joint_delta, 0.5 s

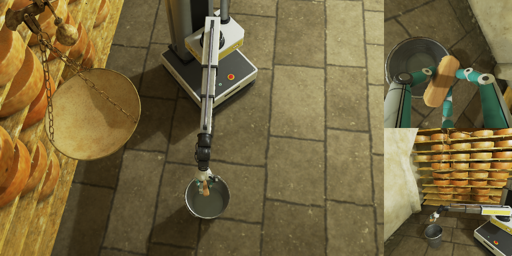R joints 41 170 199 0 -56 69, 765 -623 449, 43 -37 -83, -39 -90 20, 37, tips 0 -34 147, 21 14 145, -19 11 145. Torso joints 172. Camera 1155 -863 2384, -35 20 -92, 60 80 -5

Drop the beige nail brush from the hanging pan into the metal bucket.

R500498498500509500485t500520493i493482494m500492498 T442
